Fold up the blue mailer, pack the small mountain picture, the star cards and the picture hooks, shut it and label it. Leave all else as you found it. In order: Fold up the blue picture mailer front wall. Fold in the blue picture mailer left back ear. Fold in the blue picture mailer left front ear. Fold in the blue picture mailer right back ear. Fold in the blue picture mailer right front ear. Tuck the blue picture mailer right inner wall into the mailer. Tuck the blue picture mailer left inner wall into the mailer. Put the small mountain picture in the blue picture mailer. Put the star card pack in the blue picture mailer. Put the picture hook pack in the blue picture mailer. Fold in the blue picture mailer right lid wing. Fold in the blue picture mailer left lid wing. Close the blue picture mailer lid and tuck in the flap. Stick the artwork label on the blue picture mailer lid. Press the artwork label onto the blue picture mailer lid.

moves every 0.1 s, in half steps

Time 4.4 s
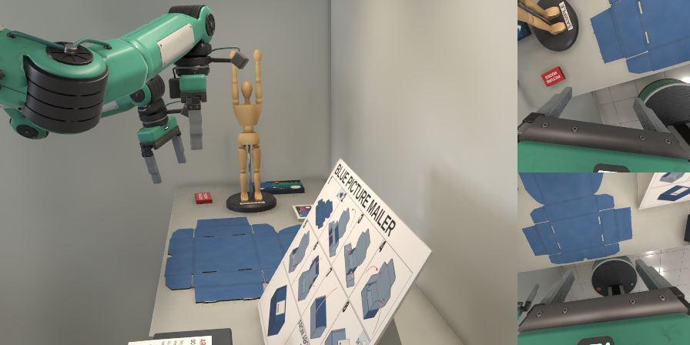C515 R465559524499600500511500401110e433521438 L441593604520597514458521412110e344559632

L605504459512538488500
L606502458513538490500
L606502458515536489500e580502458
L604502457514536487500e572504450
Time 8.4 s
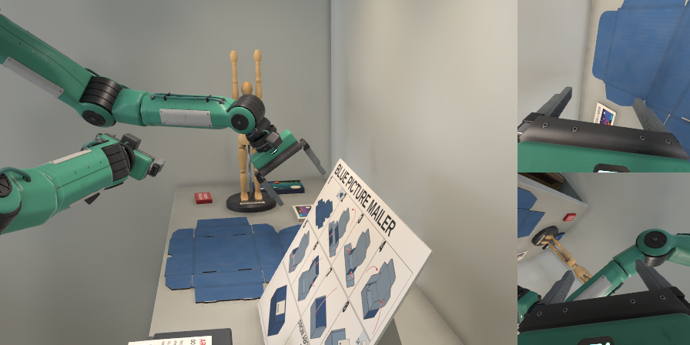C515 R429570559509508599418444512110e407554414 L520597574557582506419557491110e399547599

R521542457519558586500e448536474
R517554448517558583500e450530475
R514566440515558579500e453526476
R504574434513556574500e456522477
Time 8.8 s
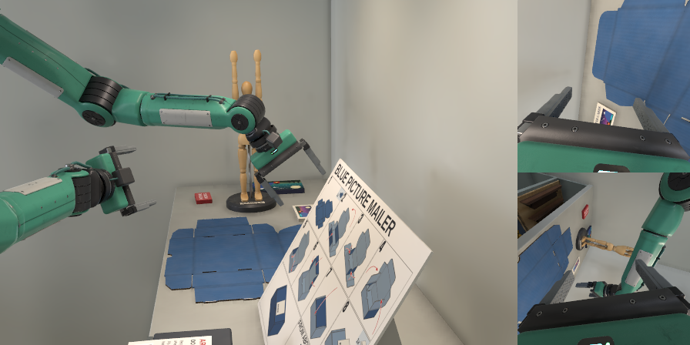C515 R432583547544514589475407527110e397560408 L520597574557582506419557491110e399547599

R497578428508554569500e460518477
R488578428508552563500e464514480
R479578428504548556500e467512482
R474574431501544548500e470510483
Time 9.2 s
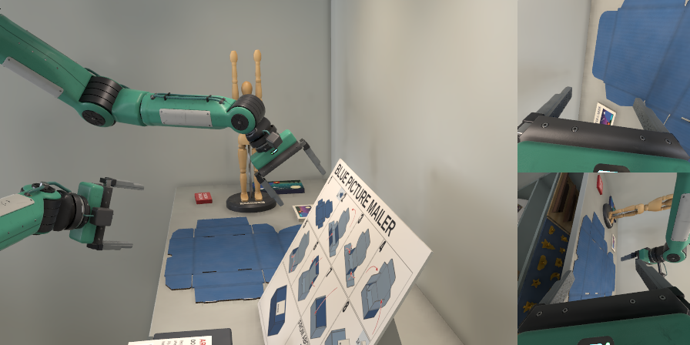C515 R429601532563536569529407522110e388563403 L520597574557582506419557491110e400546599

R472566436500540542500e475508485
R471556443499534536500e479504488
R471546449498530528500e484504490
R474536459497524521500e488504493
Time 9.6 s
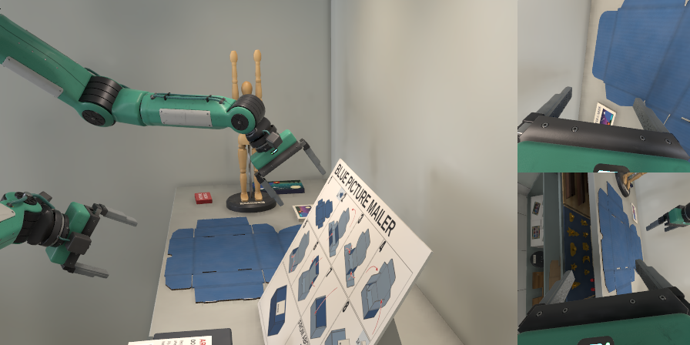C515 R424612520567552552555417512110e383565400 L520597574557582506419557491110e400546599

R477526471499518516500e491502495
R486516480500510509500
R493506490500504504500
hold
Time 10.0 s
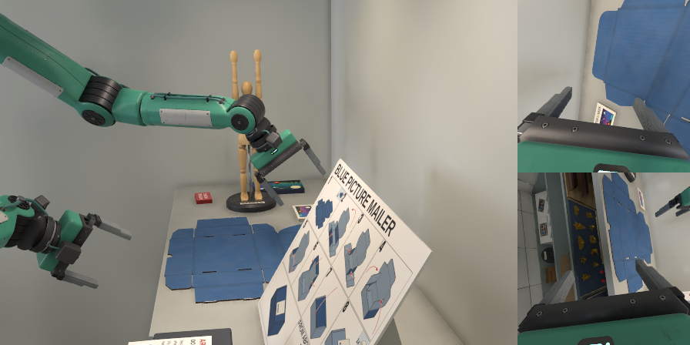C515 R421615516567557548561421509110e381565399 L520597574557582506419557491110e400546599

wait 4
R497498499
hold
R497498499
hold
hold
L500540496501502488500
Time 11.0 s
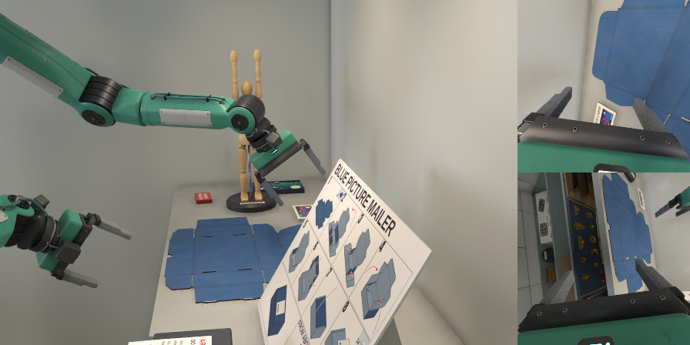C515 R421615516567557548561421509110e381565398 L520598574558581506419558491110e400546599

L502580490503502479500
L498580490502502481500
R498498501 L499550494501502488500
L497534499
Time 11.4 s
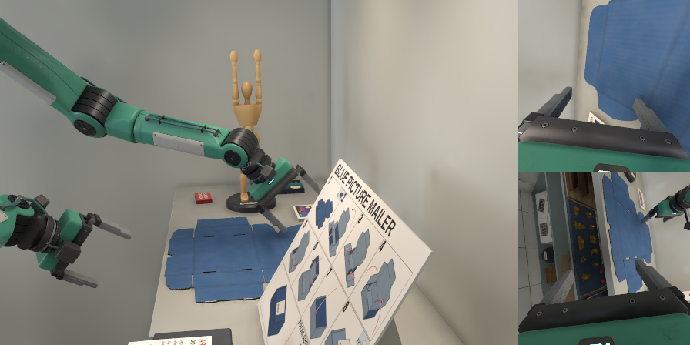C515 R421615516567557548561421509110e381565399 L521613572567574506426567493110e396552595

L495526498500500500500
L487518495499498512500
L475514490498500523500
L467518487497500530500
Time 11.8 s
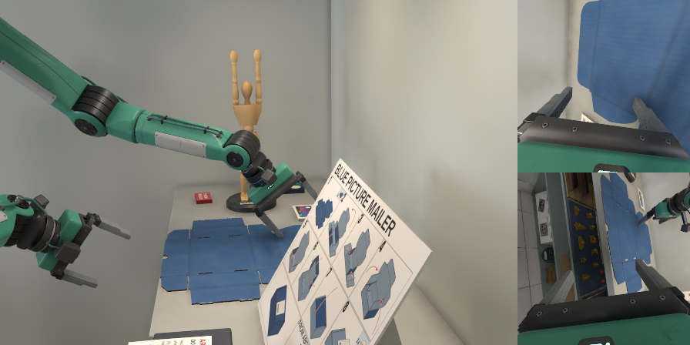C515 R421615516567557548561421509110e381565399 L518616571558581506419559493109e398551593

L463520487497500530500
L462520485497500530500
L460520486498500532500
L460520486498500532500
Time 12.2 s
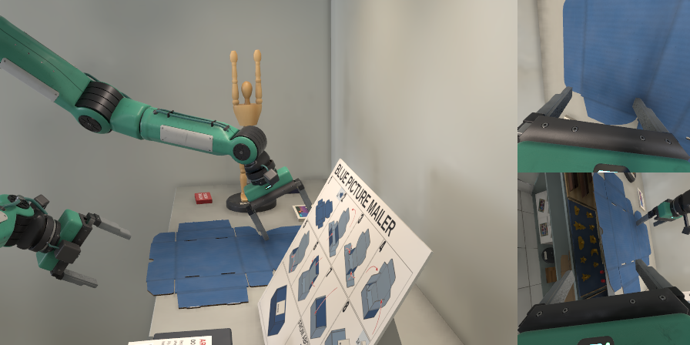C515 R421615516567557548561421509110e381565399 L511619568539592504408539491109e401549590

L460520486497500530500
L458520487497500530500
L458522487497500530500
L457522485499500529500
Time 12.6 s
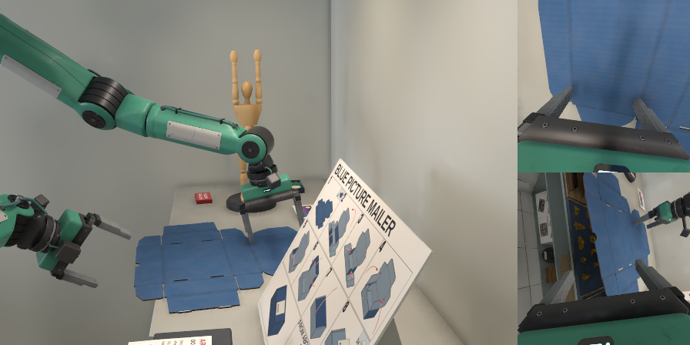C515 R421615516567557548561421509110e381565399 L504623566518598502402518491109e405546585

L458520487498500528500
L472514491499500516500
L486508498
L493504499500500500500
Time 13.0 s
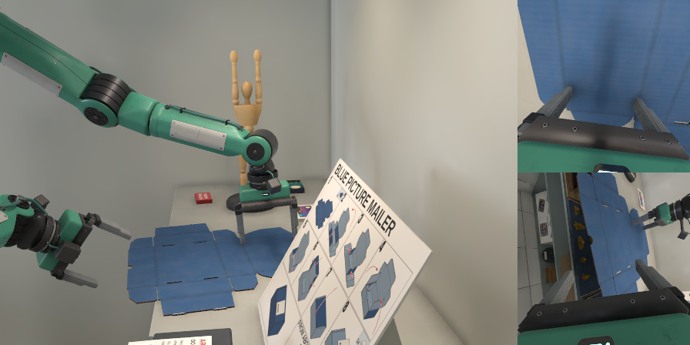C515 R421615516567557548561421509110e381565399 L500625564507600501401507491110e407544580

hold
hold
L503488505500494491500
L508474512501488484500
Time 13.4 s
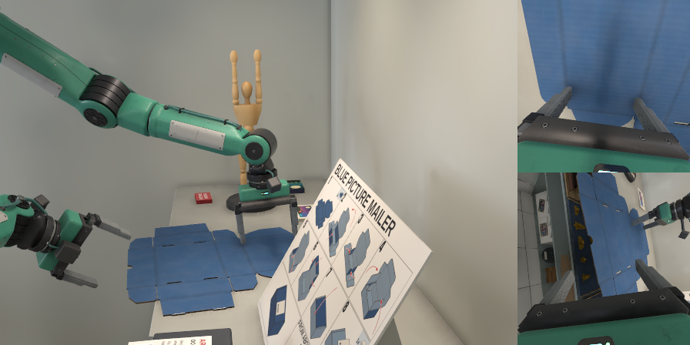C515 R421615516567557548561421509110e381565399 L500623565510599502401510488110e407544582

L512474516504486480500
L511486515502486481500
L508504507500490487500
L501518502
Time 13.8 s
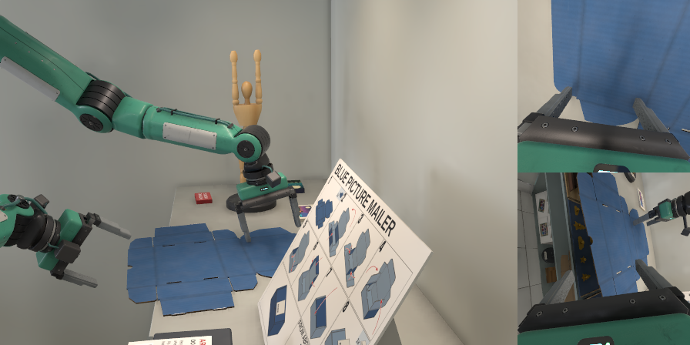C515 R421615516567557548561421509110e381565399 L502622567521598504404521480110e403548587

L498516501500500500500
L496512502500500504500
L489514501499502507500
L481514502500504509500
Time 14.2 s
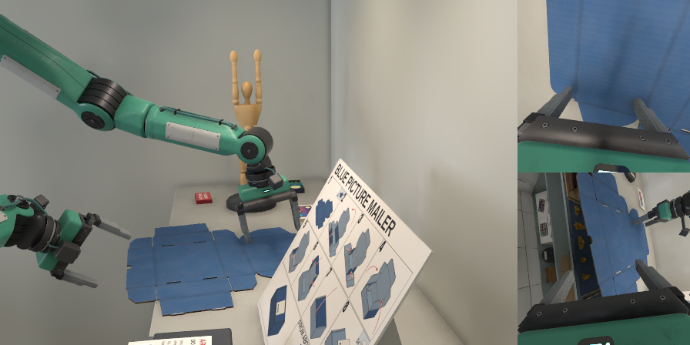C515 R421615516567557548561421509110e381565399 L502623567516599503403516481109e404546585

L470514503498506510500
L464516504498508510500
L465516506500508509500
L469516506500506509500
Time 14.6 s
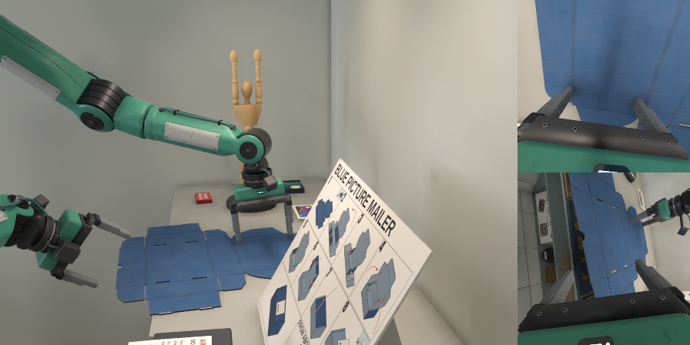C515 R421615516567557548561421509110e381565399 L497624567508600501401508485109e403547586

L480514505500504504500
L488510503
hold
hold
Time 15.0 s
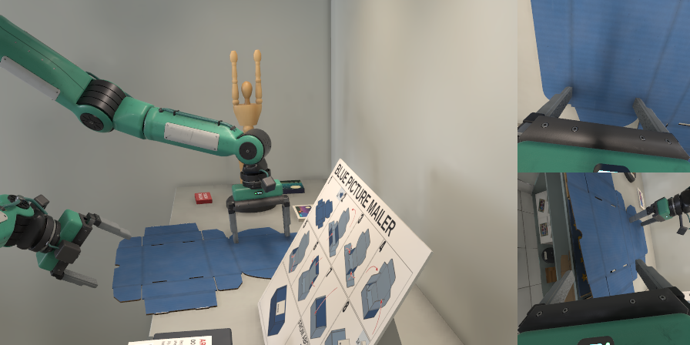C515 R421615516567557548561421509110e381565399 L495625567506600501401506486109e403547586

R512514506498496501488
R523528511498492501500
R526528518500492500500
R523522520
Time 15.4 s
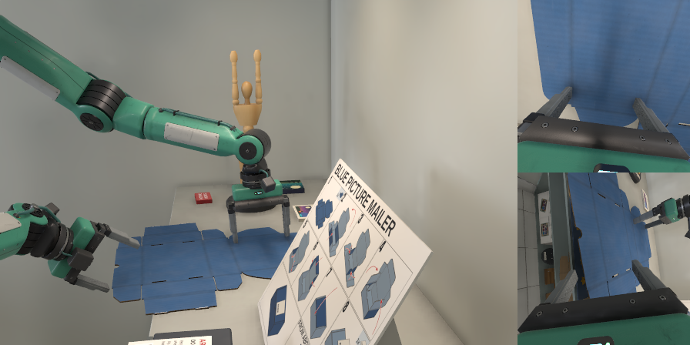C515 R425620519564557551561421512098e384565401 L495625567506600501401506486110e403548586

R523520520
R521518517 L493508503501502497500
R512510512
hold
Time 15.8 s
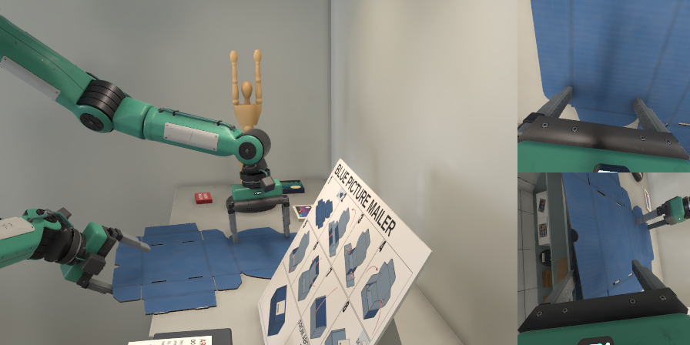C515 R429624522564557551561421512098e385566405 L495625567506600501401506486110e403548586

hold
hold
R500500500500500500460
R500500500500500500460
R498498501499500498460
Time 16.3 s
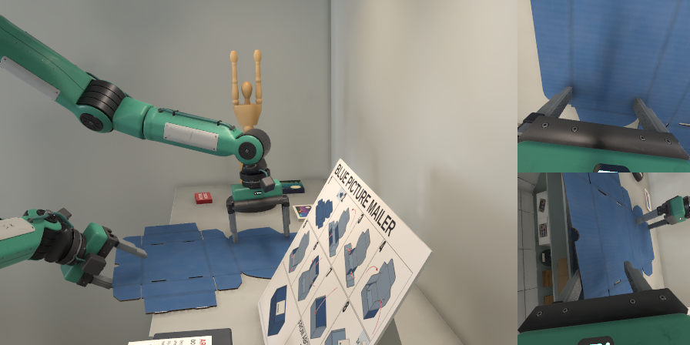C515 R429624522564558551561422512060e385566405 L495625567507600501401507486109e403548587

R498498501499500498460
R501498502500500500460 L495510503
R501498502500500500468
hold
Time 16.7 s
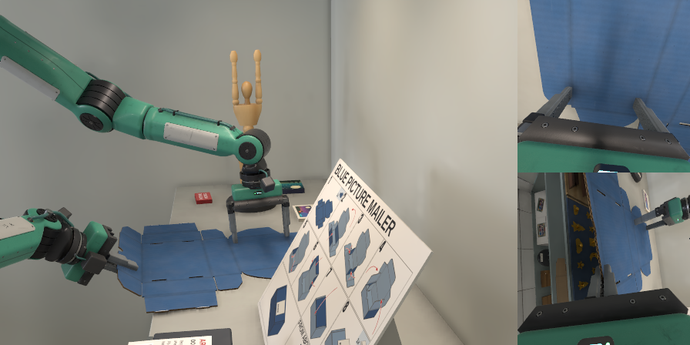C515 R430623522565557551560421512003e385566405 L495625567506600501401506486110e403548586

hold
R500484500498502510500
R504454500496502524500e556466496
R512434503495500536500
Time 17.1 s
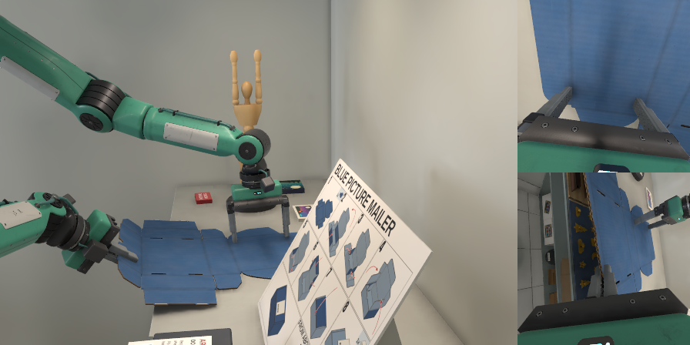C515 R430617522558565549568428514003e390563404 L495625567506600501401506486110e403548586

R520430506494500538500
R528432509494502538500
R536436510493502537500
R545438510495502536500
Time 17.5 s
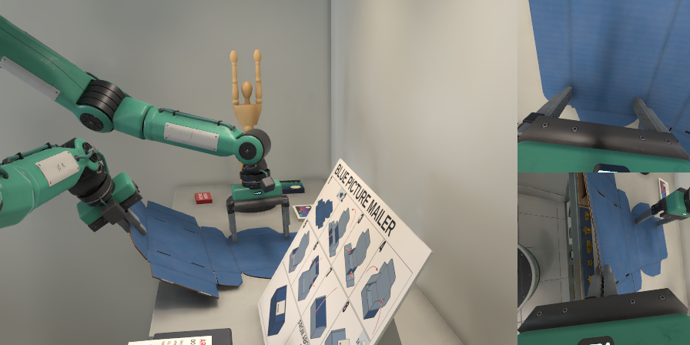C515 R436603523537581545585451518002e406550405 L495625567506600501401506486110e403548586

R553442513495502536500
R560450514493504537500
R565456516493504537500
R569462516493504537500
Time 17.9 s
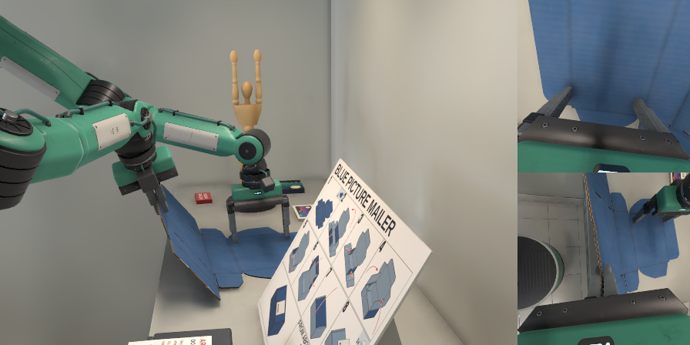C515 R447592525513591540595477520002e419538411 L495625567506600501401506486110e403548586

R571468515495504536500
R573476514495504536500
R575484513493506537500
R576490515492506535500
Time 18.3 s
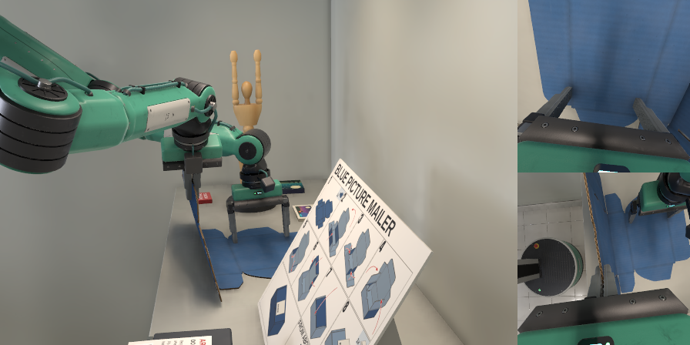C515 R462587529488593535598505521002e427531423 L495625567506600501401506486110e403548586

R577498512492506535500
R558504510495504527500
R530504503
hold
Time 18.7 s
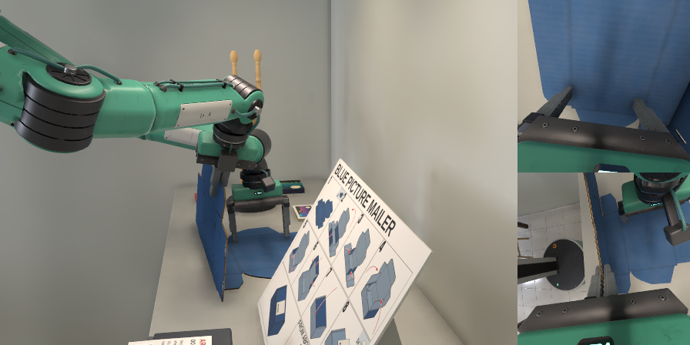C515 R472587531473591532596521521002e431528438 L495625567506600500401506486110e403548586

hold
R466498489 L496508502501500497460
R432500483501504497500 L496508502501500497460
R414510481502504495500e482520433 L499508503502502495460
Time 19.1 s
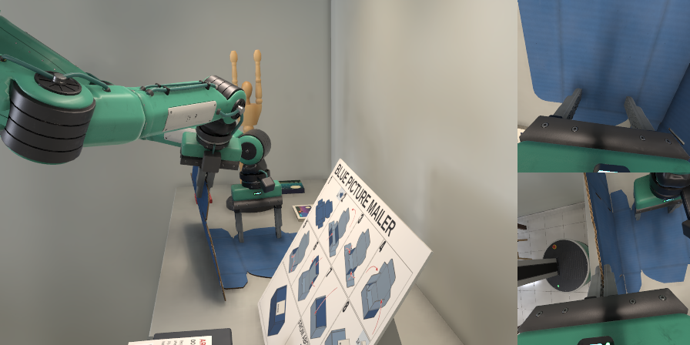C515 R463587529476591533596519519002e429530432 L494625567505600500401505486066e403548586

R414520481500502496500 L497500504502498495460
R414532481500498496500 L487468510496484497460
R417542484502498495500 L475430516493470499462
R425550487501502493500 L466410523489460501500
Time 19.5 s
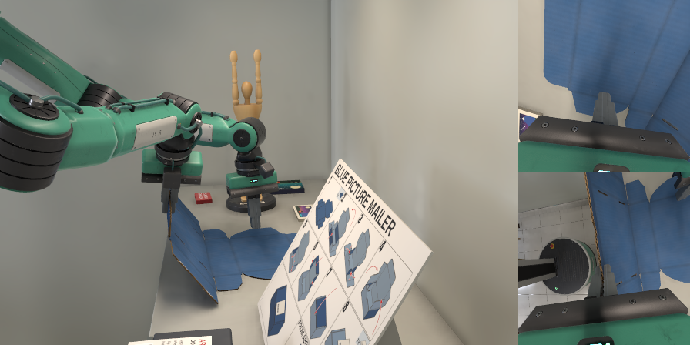C515 R448593526481592534597513519002e424535420 L492619569506600499403505475000e399550593

R433558490501506493500 L465412523486456504500
R444566494501510493500 L473424526486456507500e484496541
R455568495501514493500 L480436527485456510500
R466568498501514493500 L485454529485454510500
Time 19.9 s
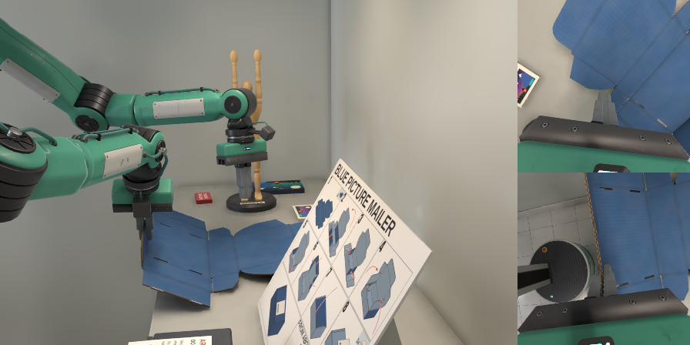C515 R436609524491593536599505511002e417543415 L486601575503599488419496441000e393551603

R474564501501514493500 L488474530485454510500
R482554504501512493500 L490494531487454510500
R489540505501510493500 L493510528488454512500
R495528503500508496500 L497526526488456512500
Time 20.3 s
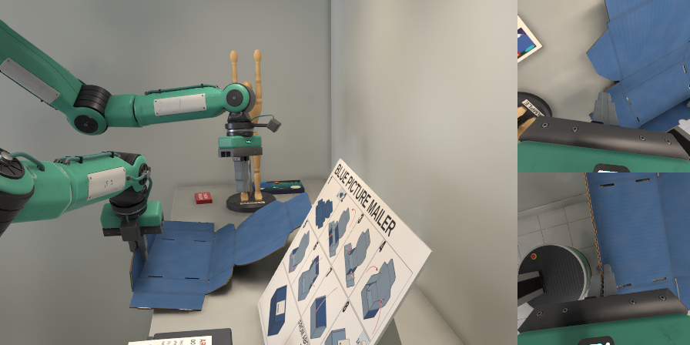C515 R432619525500593537600499503002e412550415 L485601582501598479445483418000e391552605

R496520500501504497500 L500534522490458511500
R497510499 L497522512494474507500
L497506504
L498498501502498499500
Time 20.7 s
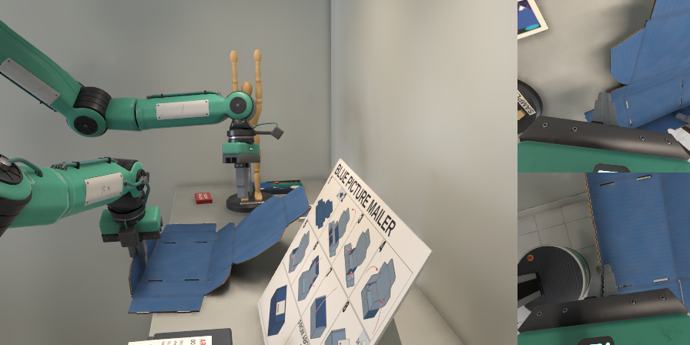C515 R432621525501593537600498502002e411551416 L485605585500597476459478412000e391553604

hold
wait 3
R496500497 L496496497
R498500496500502500500 L496494497
hold
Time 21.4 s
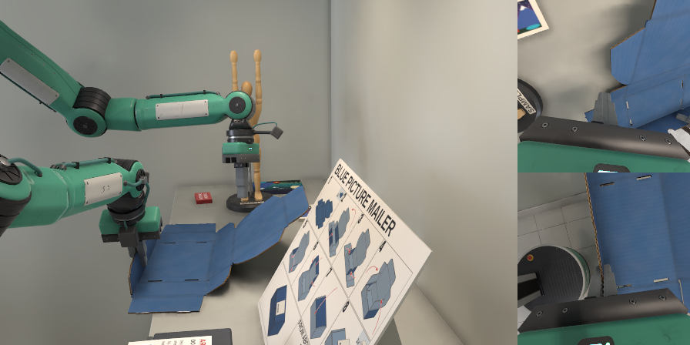C515 R432621525502593537600498502002e410551415 L484605585501597476459479411000e390553604

hold
R497500499
hold
L498514496498494505500
R498500501501498502500 L499544494498482514500
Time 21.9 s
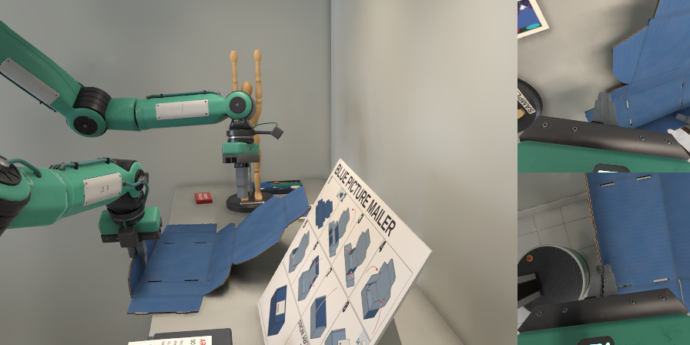C515 R432621525502593537600497501002e410551415 L484606584500597476461477411000e391553603

L498564490498474519500
R499500503 L495564485499472516500
L483550484502470514500
R497498499500498500500 L466532485504468514500
